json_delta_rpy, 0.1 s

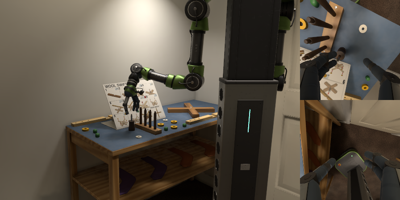R 407 -286 890, -1 -1 -100, -54 -84 1, 70, tips 0 -44 146, 12 43 147, -12 43 147. L 143 580 939, 1 -1 -100, -84 54 -1, 64, tips 0 41 146, 12 -40 146, -12 -40 147. Base. Camera -1453 491 1351, 98 -1 -21, -1 -100 0

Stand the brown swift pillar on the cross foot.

{"left": {"position": {"x": 8.2, "y": 1.2, "z": -0.4}, "rotation": {"roll": 0.1, "pitch": 0.0, "yaw": -7.5}, "grip": 0.46, "thumb": {"thumb_x": 0.0, "thumb_y": -1.2, "thumb_z": -0.1}, "index": {"index_x": 0.0, "index_y": 1.0, "index_z": 0.0}}}
